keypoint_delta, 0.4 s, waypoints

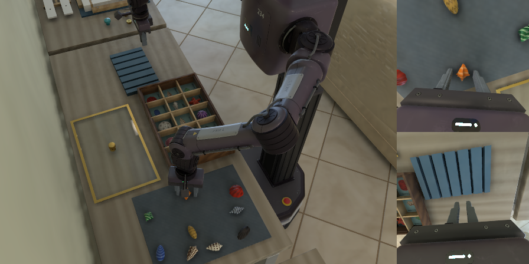R -228 1066 1330, 0 100 0, -37 0 93, 16. L -35 1177 667, 0 100 0, -99 0 10, 49. Base. Camera 1198, 0 79 62, 100 0 0

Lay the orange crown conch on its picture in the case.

R500500500 L500499500519500499479500503 B500500500
